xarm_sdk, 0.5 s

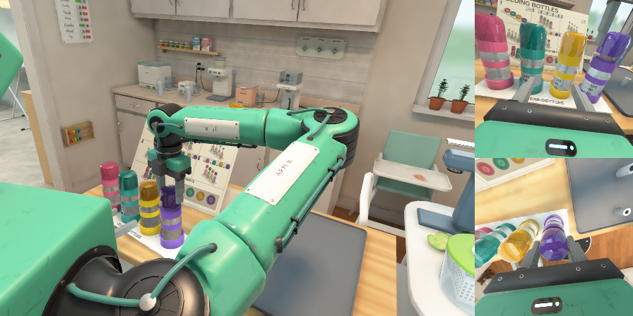R 501 -83 167, 0 0 -100, -41 -91 0, 55. L 481 56 75, 91 -40 -10, -40 -91 -1, 77. Base. Camera -109 -344 585, 90 13 -42, 17 -98 6
right.set_servo_cartesian([500.6, -82.7, 166.6, 179.9, 0.0, -24.0])
right.set_gripper_position(428)
left.set_servo_cartesian([481.0, 56.3, 74.6, -175.7, -84.3, -28.2])
left.set_gripper_position(591)
base.move(0.0, 0.0, 0.0)

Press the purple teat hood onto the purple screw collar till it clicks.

right.set_servo_cartesian([500.1, -82.5, 156.7, 180.0, 0.0, -24.0])
right.set_gripper_position(352)
left.set_servo_cartesian([481.0, 56.5, 74.4, -175.5, -84.3, -28.3])
base.move(0.0, 0.1, 0.0)
